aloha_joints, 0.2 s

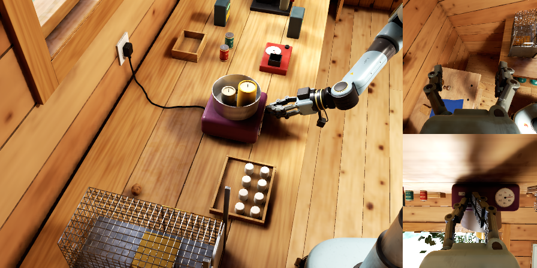R joints -47 32 124 -43 -60 90, 247 -485 50, 60 -63 -50, 71 70 -4, 9. L joints 47 15 116 29 -103 156, 597 248 462, 81 -23 -54, -47 -81 -36, 104. Torso joints 578. Camera 908 249 1011, -32 -58 -75, -88 48 0
[0.821, 0.260, 2.020, 0.501, -1.803, 2.725, 1.00, -0.828, 0.552, 2.172, -0.756, -1.047, 1.577, 0.09, 0.578]

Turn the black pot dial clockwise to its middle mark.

[0.822, 0.260, 2.015, 0.500, -1.801, 2.723, 1.00, -0.889, 0.635, 2.165, -0.775, -0.964, 1.845, 0.00, 0.578]
